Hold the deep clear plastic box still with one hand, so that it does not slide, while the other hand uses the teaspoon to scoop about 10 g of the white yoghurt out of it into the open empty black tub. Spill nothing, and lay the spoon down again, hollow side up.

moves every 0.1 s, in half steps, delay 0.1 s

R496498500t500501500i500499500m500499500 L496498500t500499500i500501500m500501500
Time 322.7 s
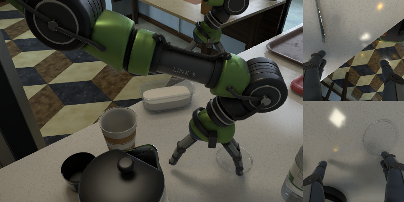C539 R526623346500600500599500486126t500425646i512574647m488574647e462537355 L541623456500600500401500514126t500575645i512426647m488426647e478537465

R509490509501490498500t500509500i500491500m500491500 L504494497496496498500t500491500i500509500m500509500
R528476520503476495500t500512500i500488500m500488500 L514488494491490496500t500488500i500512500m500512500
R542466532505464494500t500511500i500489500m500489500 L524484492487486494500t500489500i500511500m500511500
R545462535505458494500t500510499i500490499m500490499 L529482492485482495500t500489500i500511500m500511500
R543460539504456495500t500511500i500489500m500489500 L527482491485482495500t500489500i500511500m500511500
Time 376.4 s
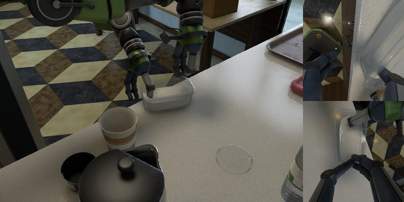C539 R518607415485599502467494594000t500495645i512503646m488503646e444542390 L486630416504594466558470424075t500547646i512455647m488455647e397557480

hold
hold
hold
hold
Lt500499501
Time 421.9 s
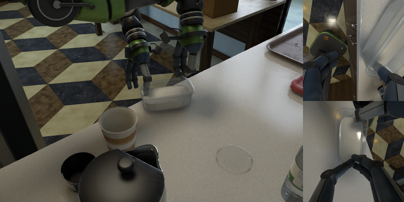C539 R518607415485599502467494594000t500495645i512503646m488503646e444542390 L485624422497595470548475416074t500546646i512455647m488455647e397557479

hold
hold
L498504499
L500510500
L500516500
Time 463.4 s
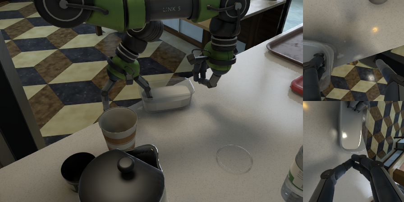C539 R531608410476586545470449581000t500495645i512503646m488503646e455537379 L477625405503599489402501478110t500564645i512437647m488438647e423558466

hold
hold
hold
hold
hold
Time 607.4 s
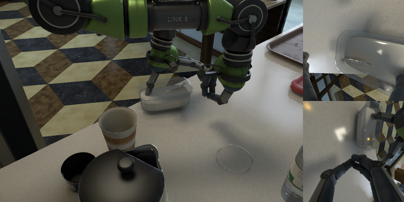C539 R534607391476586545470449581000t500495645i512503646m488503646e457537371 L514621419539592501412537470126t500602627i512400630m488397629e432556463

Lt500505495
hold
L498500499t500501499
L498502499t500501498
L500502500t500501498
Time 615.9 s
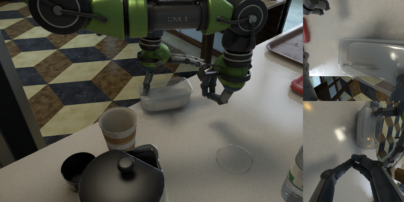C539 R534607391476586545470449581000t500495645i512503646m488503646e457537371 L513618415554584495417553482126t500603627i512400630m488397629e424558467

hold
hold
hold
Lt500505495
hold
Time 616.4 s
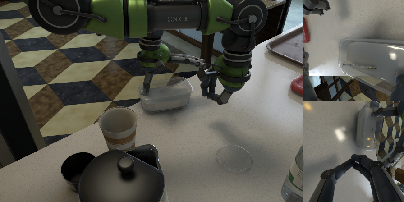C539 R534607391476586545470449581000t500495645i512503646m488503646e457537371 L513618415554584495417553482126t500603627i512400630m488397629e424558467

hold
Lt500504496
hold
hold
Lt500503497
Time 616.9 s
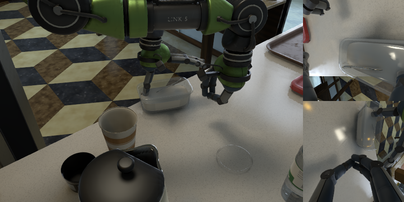C539 R534607391476586545470449581000t500495645i512503646m488503646e457537371 L513618415554584495417553482126t500604626i512400630m488397629e424558467

hold
Lt500502498
hold
Lt500501499
hold
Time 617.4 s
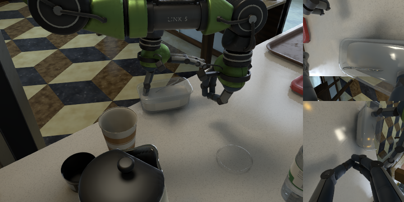C539 R534607391476586545470449581000t500495645i512503646m488503646e457537371 L513618415555584495417553482126t500605625i512400630m488397629e424558467

Lt500500499
hold
Lt500500499
Lt500502498
hold
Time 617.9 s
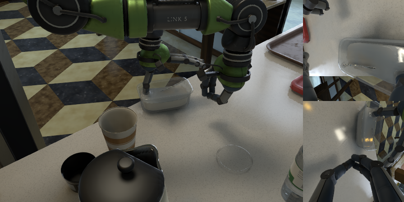C539 R534607391477586545470449581000t500495645i512503646m488503646e457537371 L513618415554584495417552482126t500601628i512400630m488397629e424558467

Lt500504496
hold
Lt500504497
Lt500504496
hold
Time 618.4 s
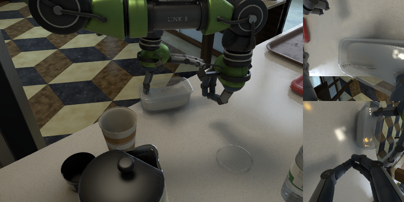C539 R534607391476586545470449581000t500495645i512503646m488503646e457537371 L513618415554584495417553482126t500603627i512400630m488397629e424558467

hold
hold
hold
hold
hold
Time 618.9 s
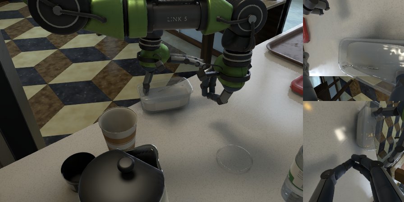C539 R534607391477586545470449581000t500495645i512503646m488503646e457537371 L513618415554584495417553482126t500603627i512400630m488397629e424558467

hold
hold
hold
hold
Lt500504496
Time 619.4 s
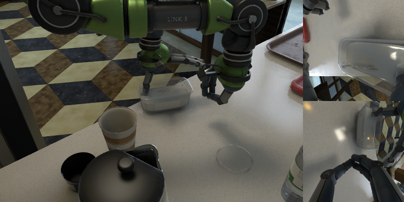C539 R534607391477586545470449581000t500495645i512503646m488503646e457537371 L513618415554584495417552482126t500602627i512400630m488397629e424558467

hold
hold
hold
hold
hold
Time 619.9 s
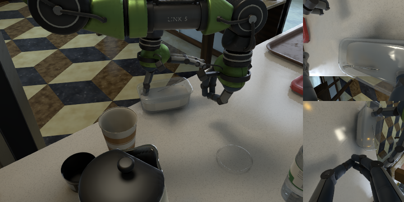C539 R534607391476586545470449581000t500495645i512503646m488503646e457537371 L513618415554584495417553482126t500603626i512400630m488397629e424558467

hold
hold
Lt500503497
hold
hold
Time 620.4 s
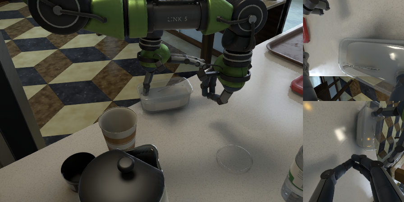C539 R534607391476586545470449581000t500495645i512503646m488503646e457537371 L513618415554584495417553482126t500603626i512400630m488397629e424558467

hold
hold
Lt500502498
hold
hold
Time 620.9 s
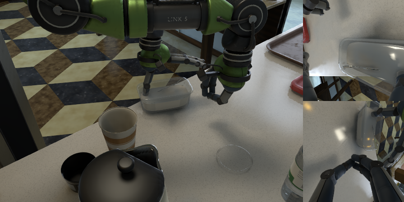C539 R534607391476586545470449581000t500495645i512503646m488503646e457537371 L513618415554584495417553482126t500604626i512400630m488397629e424558467

hold
Lt500501499
hold
hold
hold
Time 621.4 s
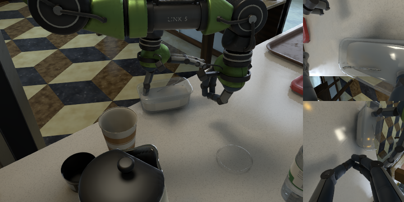C539 R534607391476586545470449581000t500495645i512503646m488503646e457537371 L513618415554584495417553482126t500604626i512400630m488397629e424558467

Lt500500499
Lt500499500
hold
L501502498503500495500t500502498
L502500496508500493500t500504497
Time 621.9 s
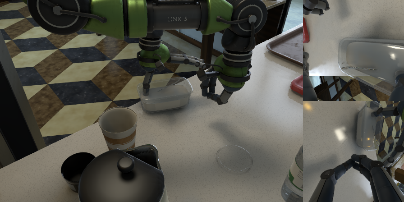C539 R534607391477586545470449581000t500495645i512503646m488503646e457537371 L513618415554584495417553482126t500601628i512400630m488397629e424558467

L501500494513500491500t500504496
L497498492516500490500t500503497
L496500489518500491500
L496502489518500491500
L498502490518500491500t500503497
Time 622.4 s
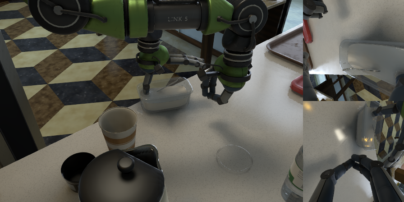C539 R534607391476586545470449581000t500495645i512503646m488503646e457537371 L513617414556583502418556487126t500602627i512400630m488397629e425558465

L497500492519498489500
L499502493516498490500
L500504496
L503504499t500504497
L506504501
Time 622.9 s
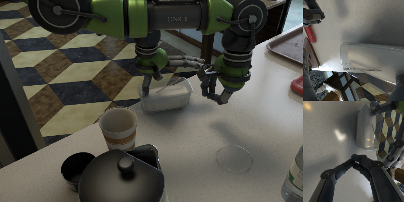C539 R534607391476586545470449581000t500495645i512503646m488503646e457537371 L512616412558580512420559494126t500603627i512400630m488397629e427557462

L509504500
L509504500501500494500
L510502498t500499500
L512502499t500498501
L513502500t500496503
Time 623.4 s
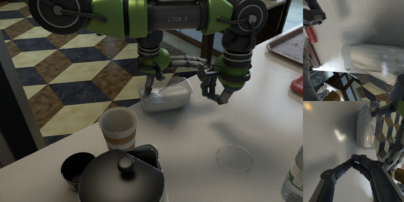C539 R534607391476586545470449581000t500495645i512503646m488503646e457537371 L514616412559580512420560495126t500608623i512400630m488397629e428557461

L513502502t500498501
L513502502
L513504502
L513504502t500503497
L513502502
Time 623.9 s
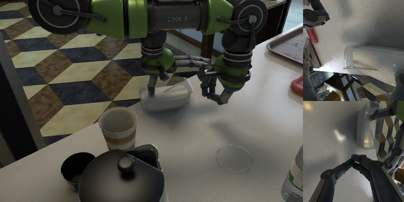C539 R534607391477586545470449581000t500495645i512503646m488503646e457537371 L517616412559580512420560494126t500600629i512400630m488397629e430556460

L513502502t500504496
L511502501t500504496
L508502502t500505496
Lt500505495
Lt500505496
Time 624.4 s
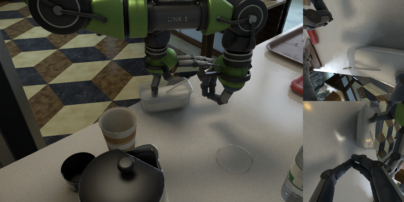C539 R534607391476586545470449581000t500495645i512503646m488503646e457537371 L519616412559580512420560494126t500602628i512400630m488397629e431556459

Lt500503497
hold
L497504501
Lt500501499
Lt500501499
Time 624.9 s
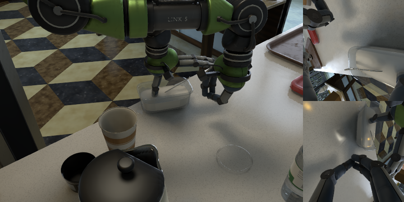C539 R534607391476586545470449581000t500495645i512503646m488503646e457537371 L520615412560579512421561494126t500604625i512400630m488397629e431556459

hold
Lt500500499
hold
Lt500500499
hold
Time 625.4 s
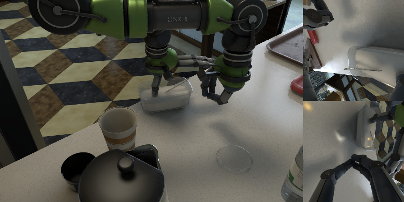C539 R534607391476586545470449581000t500495645i512503646m488503646e457537371 L519616412559580512420560494126t500603627i512400630m488397629e431556459

Lt500504496
Lt500505495
Lt500506495
hold
Lt500506495
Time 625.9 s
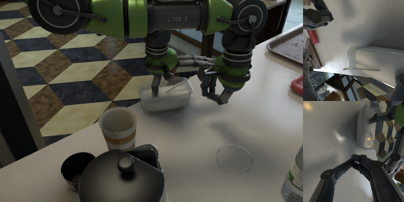C539 R534607391477586545470449581000t500495645i512503646m488503646e457537371 L519616412559580512420560494126t500601628i512400630m488397629e432556459

Lt500504496
hold
hold
Lt500501498
Lt500502498
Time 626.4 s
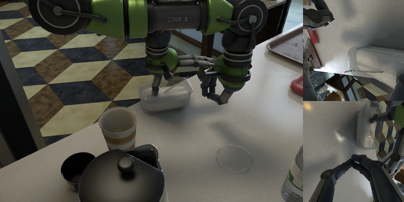C539 R534607391476586545470449581000t500495645i512503646m488503646e456537371 L520616412560579512421560494126t500604626i512400630m488397629e431556459

Lt500502498
hold
hold
hold
hold
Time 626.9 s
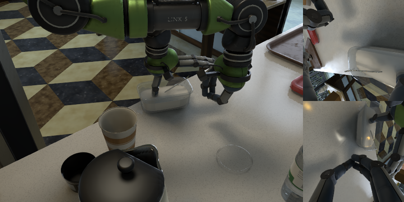C539 R534607391476586545470449581000t500495645i512503646m488503646e457537371 L520616412559579512420560494126t500604626i512400630m488397629e431556459

hold
hold
hold
hold
L504504502t500501498
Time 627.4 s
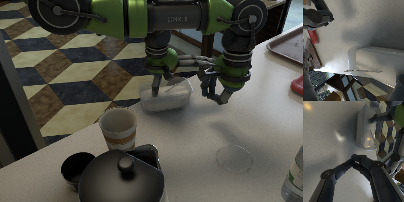C539 R534607391476586545470449581000t500495645i512503646m488503646e457537371 L519616412560579512421560494126t500604626i512400630m488397629e431556459

L505502503
L508502502
L510504503
L510502503t500505495
L510502503t500506495
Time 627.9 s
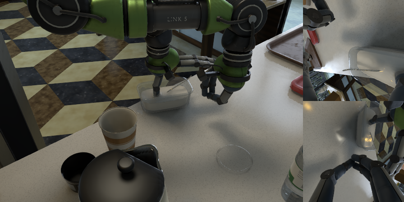C539 R534607391477586545470449581000t500495645i512503646m488503646e457537371 L520616412559580512420560494126t500600629i512400630m488397629e432555458

L508502502t500507494
hold
Lt500504496
hold
hold
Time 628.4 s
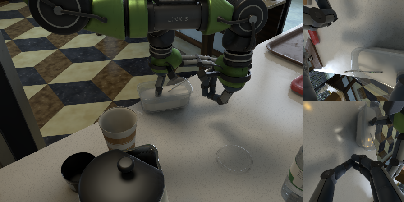C539 R534607391476586545470449581000t500495645i512503646m488503646e457537371 L522616412560579512421560494126t500605625i512400630m488397629e433555458

Lt500502498
hold
hold
hold
Lt500501498
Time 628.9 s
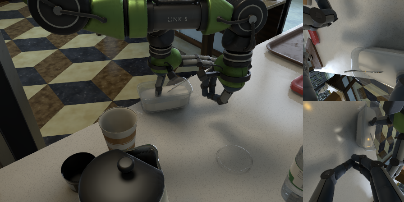C539 R534607391476586545470449581000t500495645i512503646m488503646e457537371 L522615412560579512421561494126t500604626i512400630m488397629e433555458

Lt500501499
hold
hold
hold
hold
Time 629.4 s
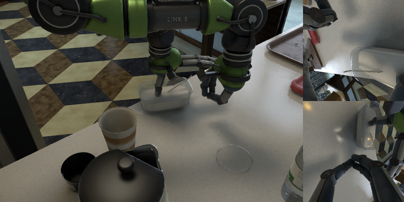C539 R534607391476586545470449581000t500495645i512503646m488503646e457537371 L522616412560579512421561494126t500604626i512400630m488397629e433555458

hold
Lt500501499
Lt500500499
hold
Lt500501499
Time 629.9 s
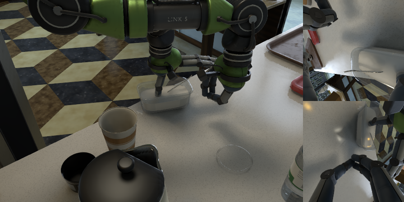C539 R534607391476586545470449581000t500495645i512503646m488503646e457537371 L522616412560579512421561494126t500603626i512400630m488397629e433555458

hold
hold
Lt500503497
hold
hold
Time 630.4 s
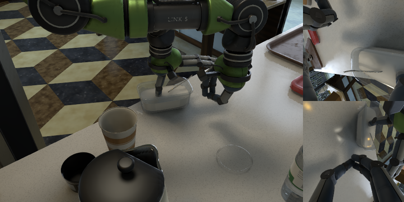C539 R534607391476586545470449581000t500495645i512503646m488503646e457537371 L522616412560579512421560494126t500603627i512400630m488397629e433555458

hold
hold
hold
L499500502501500498500t500504496
L499500502500500496500
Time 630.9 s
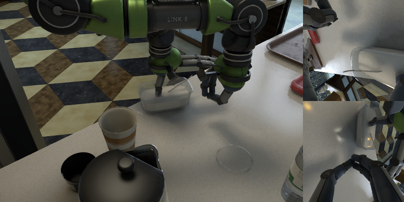C539 R534607391476586545470449581000t500495645i512503646m488503646e457537371 L522615412560579512421560494126t500602627i512400630m488397629e433555458

hold
hold
Lt500504496
L500498500
hold
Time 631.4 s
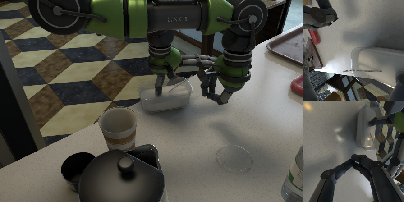C539 R534607391476586545470449581000t500495645i512503646m488503646e456537371 L522615413560579512421561494126t500602627i512400630m488397629e433555458

L500496500t500505496
hold
L497494501
L497492501
L497490501t500499500
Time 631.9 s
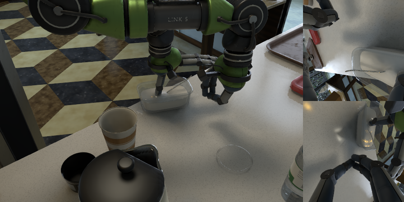C539 R534607391476586545470449581000t500495645i512503646m488503646e456537371 L522615413561579512421561494126t500607623i512400630m488397629e433555458

L498488499t500497502
L500488500t500497503
L500486500
L499484502t500501499
L497480501
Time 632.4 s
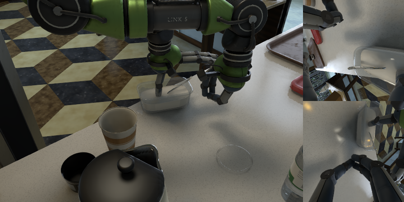C539 R534607391476586545470449581000t500495645i512503646m488503646e456537371 L522613413561578512422562494126t500604626i512400630m488397629e432555459

L497478501t500499500
L497476501
L498474499
L498476499
L498478499
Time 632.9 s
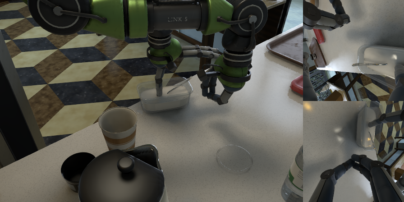C539 R534607391476586545470449581000t500495645i512503646m488503646e456537371 L522608413561578512422562494126t500600629i512400630m488397629e432555459

L497484501
hold
hold
hold
hold
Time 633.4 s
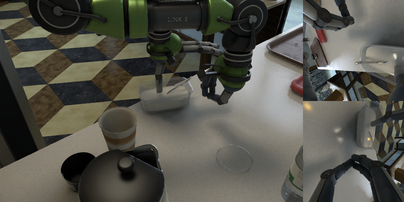C539 R534607391476586545470449581000t500495645i512503646m488503646e456537371 L522605413561578512422562494126t500600629i512400630m488397629e432555459

hold
hold
hold
hold
hold
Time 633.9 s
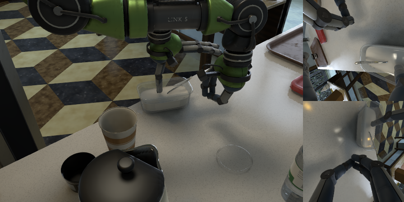C539 R534607391476586545470449581000t500495645i512503646m488503646e456537371 L522605413561578512422562494126t500600629i512400630m488397629e432555459

hold
hold
hold
hold
hold
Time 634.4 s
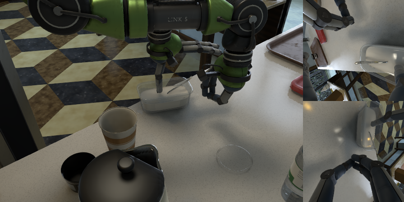C539 R534607391476586545470449581000t500495645i512503646m488503646e456537371 L522605413561578512422562494126t500600629i512400630m488397629e432555459

hold
hold
hold
hold
hold
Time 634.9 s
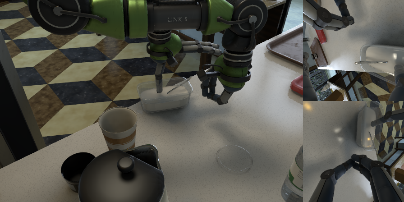C539 R534607391476586545470449581000t500495645i512503646m488503646e456537371 L522605413561578512422562494126t500600629i512400630m488397629e432555459

hold
hold
hold
hold
hold
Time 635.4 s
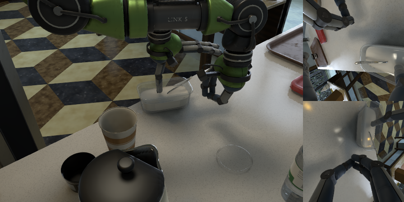C539 R534607391476586545470449581000t500495645i512503646m488503646e456537371 L522605413561578512422562494126t500600629i512400630m488397629e432555459

hold
hold
hold
hold
hold
